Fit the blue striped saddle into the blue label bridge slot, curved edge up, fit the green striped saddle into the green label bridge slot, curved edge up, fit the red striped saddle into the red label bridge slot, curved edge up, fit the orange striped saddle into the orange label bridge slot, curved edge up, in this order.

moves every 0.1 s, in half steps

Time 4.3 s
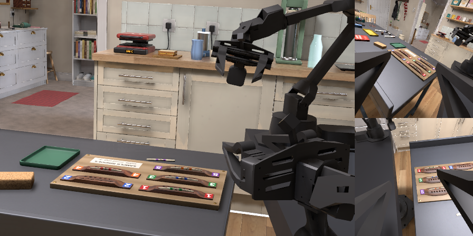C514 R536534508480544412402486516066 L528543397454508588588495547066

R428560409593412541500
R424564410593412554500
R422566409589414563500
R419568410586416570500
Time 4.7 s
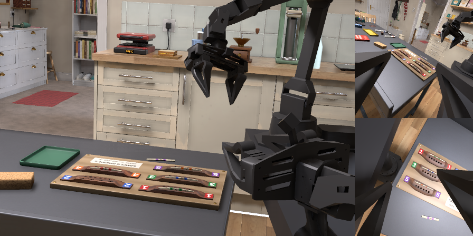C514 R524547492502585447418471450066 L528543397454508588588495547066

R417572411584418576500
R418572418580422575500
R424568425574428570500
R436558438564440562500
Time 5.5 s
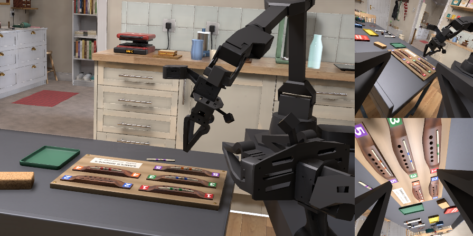C514 R508569477465594504481497402066 L528543397454508588588495547066

hold
R492494493
hold
R497490492499498504460
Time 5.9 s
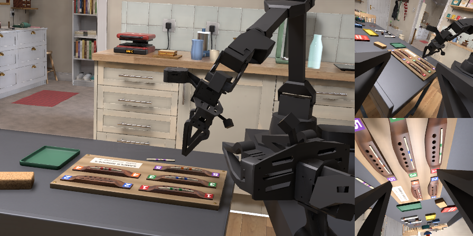C514 R508570477462592506484500401066 L528543397454508588588495547066

R495502496497500501460
R493520502498502499460
R490538503498502499481
R487552506499504497500
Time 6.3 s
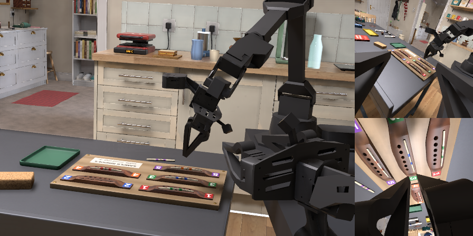C514 R507574477463593506484500401011 L528543397454508588588495547066

R487550506
R488542504
R490530503
R494520500
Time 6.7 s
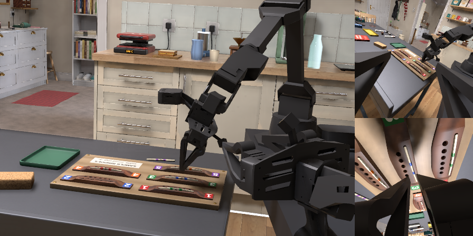C514 R506582478464593506483500402011 L528543397454508588588495547066

R496510500
hold
R496498500
hold
hold
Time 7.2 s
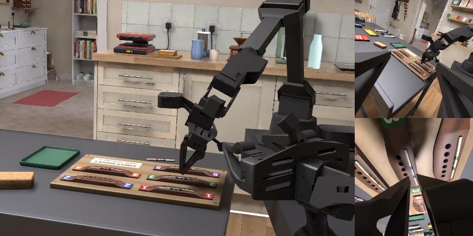C514 R506583478464593506483500402011 L528543397454508588588495547066

R496500499
R497508497497502501500
R497512497
R499512497
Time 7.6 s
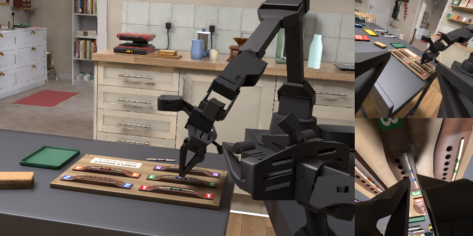C514 R506585478464593506482500402011 L528543397454508588588495547066

R499508497
R498506499500500500503
R499500497
R500498496500500500495
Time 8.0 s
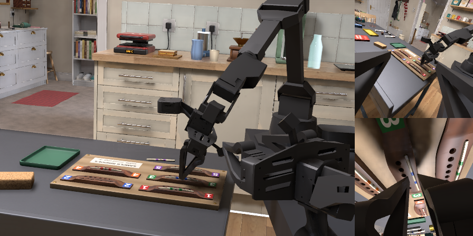C514 R506586478465593507482500402012 L528543397454508588588495547066

R500498496497500501500
R499498497
R499498497498500499495
hold
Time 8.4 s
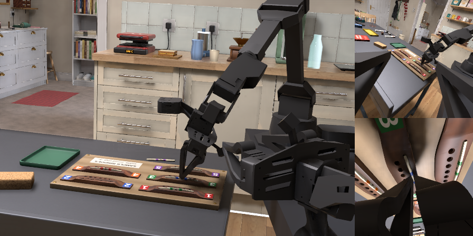C514 R506586478464593506482500402002 L527543397454508588588495547066

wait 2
R497478492497500503500
R494460489493500506500
R492448486491500505500
R488440487491500507500
R472442485491500505500
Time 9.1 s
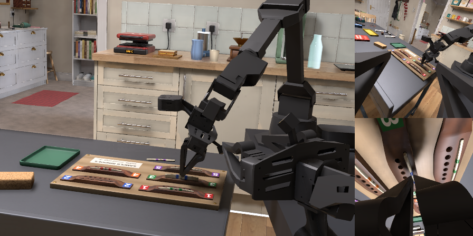C514 R506584477464593506482500402002 L527543397454508588588495547066

R452454485494500504500
R424462485
R400474486
R384480484
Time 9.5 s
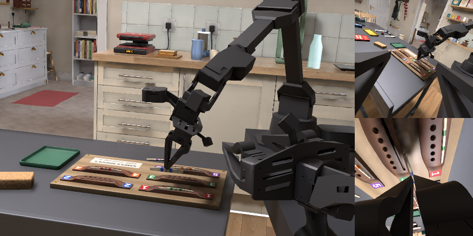C514 R496580475464593505483499401002 L527543397454508588588495547066

R372478482497502501500
R368480480
R371484479
R383488482
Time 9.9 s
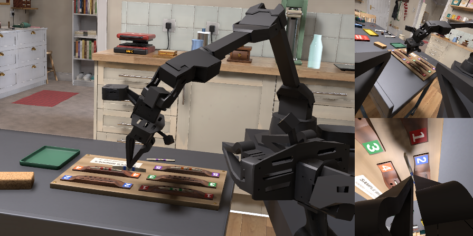C514 R476580473464593505483499401002 L527543397454508588588495547066

R398490481
R419492483
R437494486
R455494489497500503500
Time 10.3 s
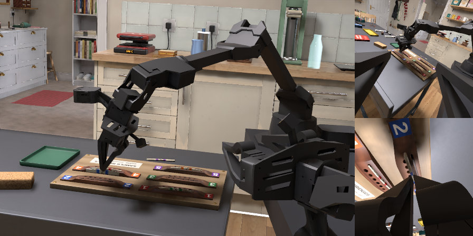C514 R464582471465593505483499401002 L527543397454508588588495547066

R469494492
hold
hold
R491482496
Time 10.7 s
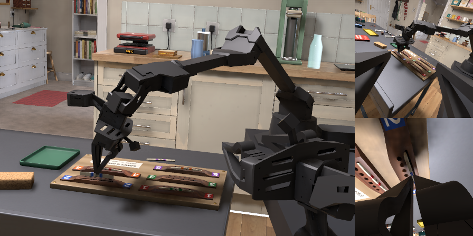C514 R462583471465593505483499401002 L527543397454508588588495547066

hold
R493482497
R494490498
R494496498499500504500
R494500498
R494500498
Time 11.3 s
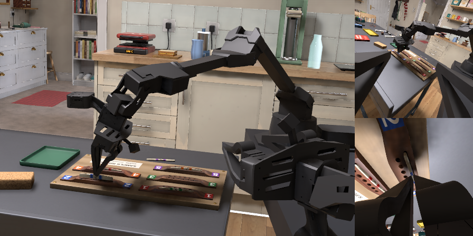C514 R462584470464593505483499401002 L527543397454508588588495547066

hold
R495494496
R494492500
R492494503499500502500
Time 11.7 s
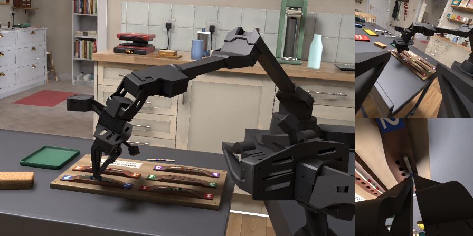C514 R462586470465593505483499401002 L527543397454508588588495547066

R490494509
R487496512501502503500
R486494514
hold
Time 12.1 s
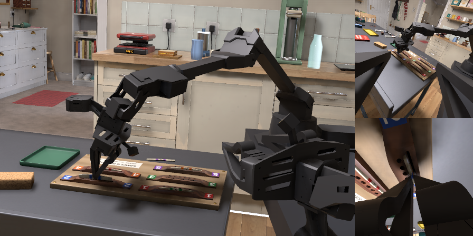C514 R461586472464593506483500402002 L527543397454508588588495547066

hold
hold
hold
R494476498497500503510
R493464495495500507509
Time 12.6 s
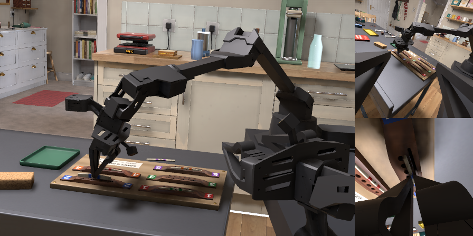C514 R460586472464593506482500402010 L527543397454508588588495547066

R491462494
R491458494
R490442492494500509500
R487426490492500510500
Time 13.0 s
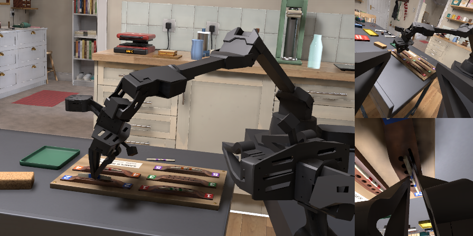C514 R461586472465593507482500402011 L527543397454508588588495547066

R487422490
R487424490
R488428491
hold
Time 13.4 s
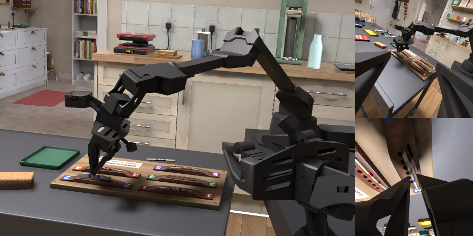C514 R460584472464593506482500402011 L527543397454508588588495547066

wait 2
R490446494
R491454494494500509500
R493456495
R493458495
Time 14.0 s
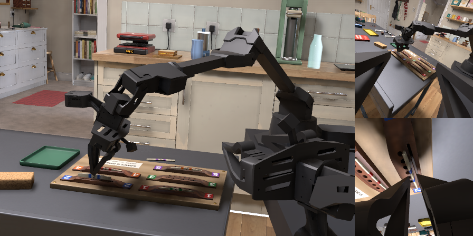C514 R460584472464593506482500402011 L527543397454508588588495547066

hold
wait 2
R492456493493500506503
hold
R492456493493500506495
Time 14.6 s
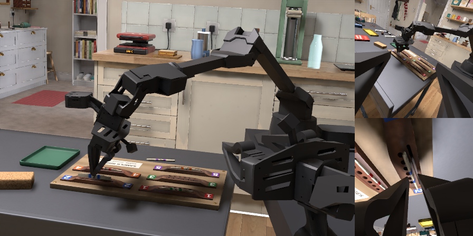C514 R460584472464593506482500402011 L527543397453508588588495547066

hold
R491456494495500507495
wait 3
R490442492492500510500
R488428491
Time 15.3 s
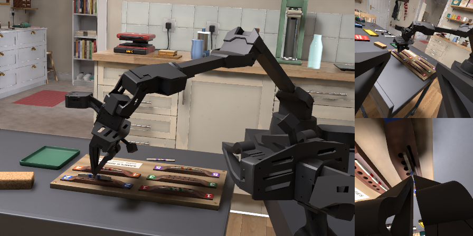C514 R460584472465593506482500402002 L527543397453508588588495547066

R488420491491500512500
R489416489
R495424485489498511500
R500440483491496507500
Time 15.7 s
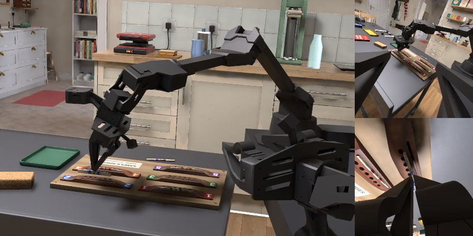C514 R460582472464593506482499402002 L527543397453508588588495547066

R505468483494496504500
R508494486497496501500
R506498490
R503498493
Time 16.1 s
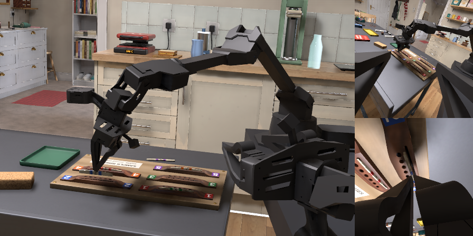C514 R461582471464593505483498401002 L527543397453508588588495547066

hold
hold
R495490496
R495494496
R495498496
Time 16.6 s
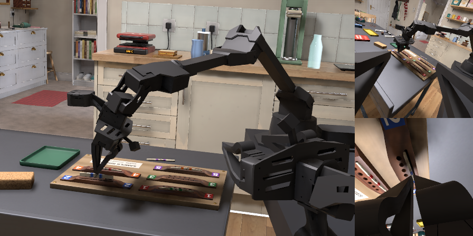C514 R462583471464593504484498401002 L527543397453508588588495547066

R494500498
hold
R494494498499502504500
R496494500
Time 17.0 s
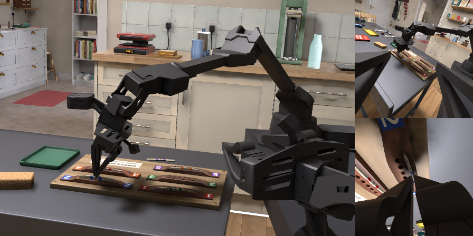C514 R461585470464593504484498401002 L527543397453508588588495547066

R496494500499502502500
R496494500
hold
hold
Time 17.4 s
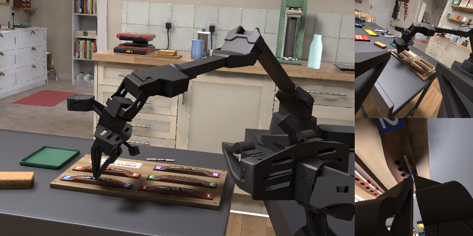C514 R462586470464593504483498401002 L527543397453508588588495547066

hold
R496488500499500502510
hold
hold
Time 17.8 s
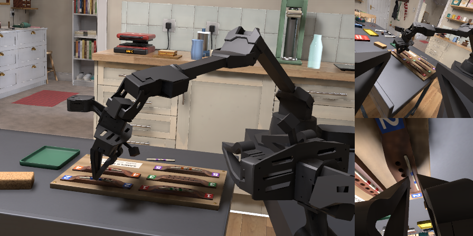C514 R462586470464593505483498401012 L527543397453508588588495547066

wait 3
R491452494495500507500
R491424490492500510500
R505418487
R526418482
R556426477491500507500
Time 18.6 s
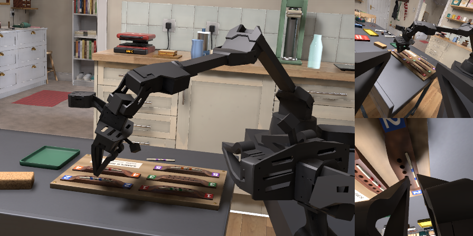C514 R462584471464593505482498402012 L527543397453508588588495547066

R583440470494498504500
R601448467495496502500
R610450466495496502500
R615452466493498502500
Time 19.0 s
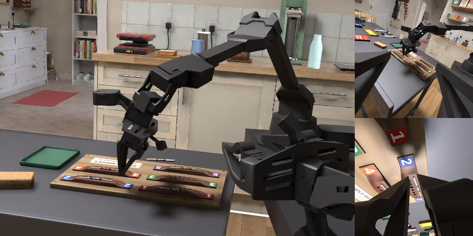C514 R478581467466594505482498402012 L527543397453508588588495547066

R612454467493498502500
R600460470493498502500
R587464476495498502500
R567468483
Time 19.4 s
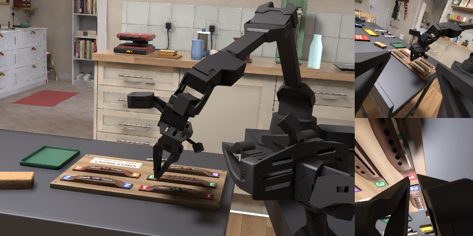C514 R494581463468595504482498402012 L527543397453508588588495547066

R548468487
R530470488
R517470490
hold
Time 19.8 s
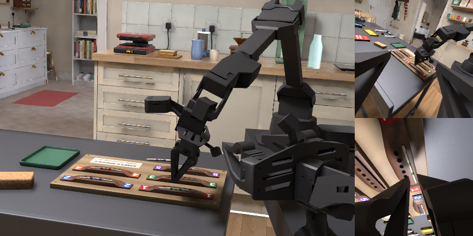C514 R503582462469595505482499402012 L527543397453508588588495547066

hold
hold
hold
R498486495495500502500
R498506499497500501500
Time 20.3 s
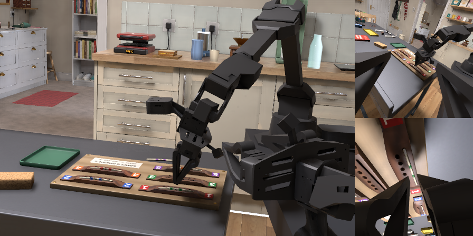C514 R503583462469595505483499402012 L527543397453508588588495547066

R500514500
R500516500
R498512499
R495504496499500502497
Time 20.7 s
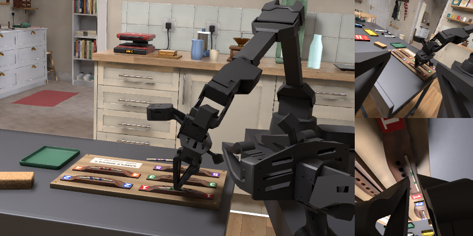C514 R503586462469595505482499402012 L527543397453508588588495547066

R495496496
R495492496
hold
hold
R495492496497500501492
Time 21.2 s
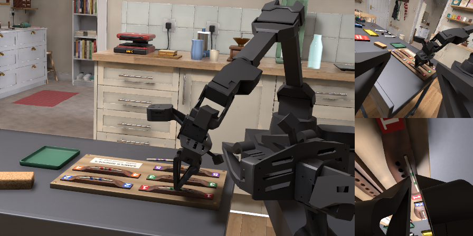C514 R503586462469595505482499402008 L527543397453508588588495547066

hold
hold
hold
R491466490494500504500
R488444487491500507500
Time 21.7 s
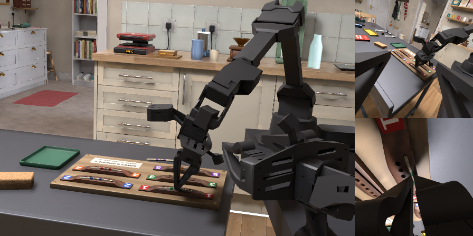C514 R503586462469595505483500402002 L527543397453508588588495547066

R487430484488500508500
R488422487
R494420504
R501426526491500505500
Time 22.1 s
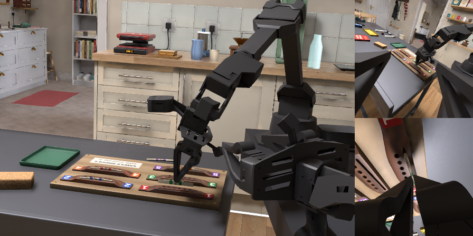C514 R503581462468595503483497402002 L527543397453508588588495547066

R508440555
R511452571497500503500
R510466568497502503500
R506480556
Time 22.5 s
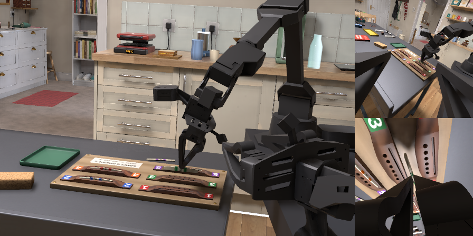C514 R506578473469595505482499402002 L527543397453508588588495547066

R502498537497502503500
R499510523499500502500
R497506512
hold
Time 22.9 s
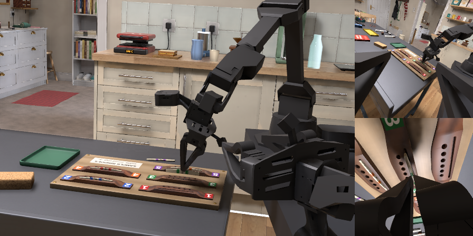C514 R507582477469595506482500402002 L527543397453508588588495547066

hold
hold
R494498498
R496506499
R496510500
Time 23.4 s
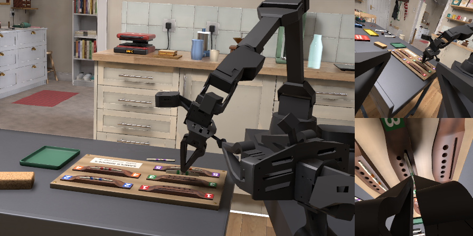C514 R507583477469595505482500402002 L527543397453508588588495547066

R496512500499500502500
R496506499
R494502498
R494500500
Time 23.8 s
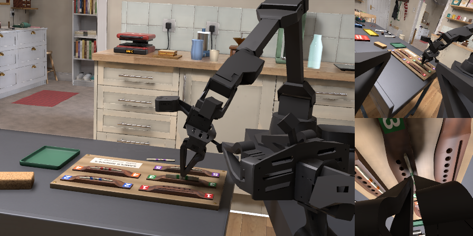C514 R507585478469595506482500402002 L527543397453508588588495547066

R494500500502502501500
hold
hold
R496496500499500502500
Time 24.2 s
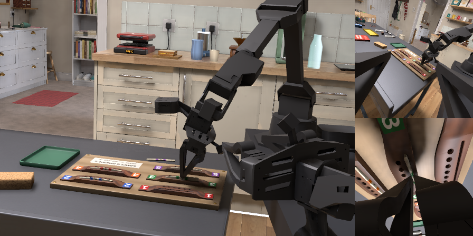C514 R507585478469595506482501402002 L527543397453508588588495547066

hold
hold
R487492501
R482490502497502501500
R480492501
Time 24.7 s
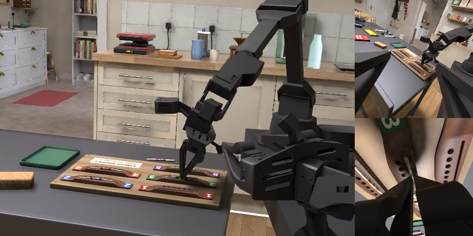C514 R506586478469595506482501402002 L527543397453508588588495547066

R482494502
R487496499499502502500
R492496499
hold
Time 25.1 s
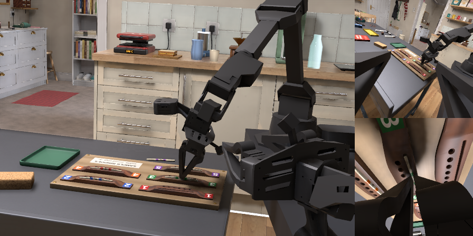C514 R506586478469595506482501402002 L527543397453508588588495547066

hold
R492494499499500502510
R492494499499500502509
hold
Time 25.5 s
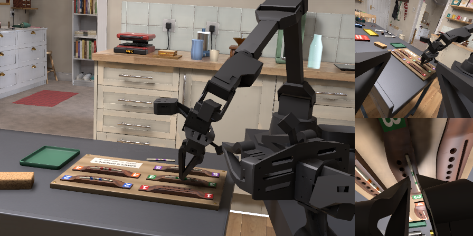C514 R506586478469595507482502402010 L527543397453508588588495547066

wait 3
R491470490494500504500
R488450487491500507500
R474452490491500505500
R457458496493500506500
R428462504
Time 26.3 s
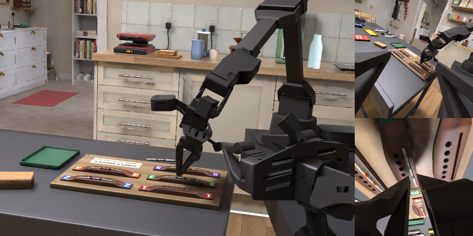C514 R504584478469595506483501401011 L527543397453508588588495547066

R403466511
R386474515496502505500
R377476518496504505500
R373478517
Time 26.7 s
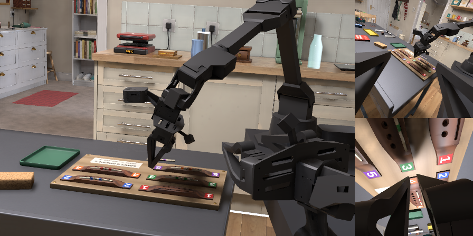C514 R487581481467594505483500401011 L527543397453508588588495547066

R376480516495502507500
R386484515
R402486515
R420488512
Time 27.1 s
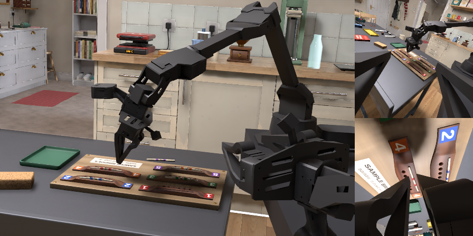C514 R471581484466594505483499401011 L527543397453508588588495547066

R439490508
R456490502496500505500
R468490498
R478488496
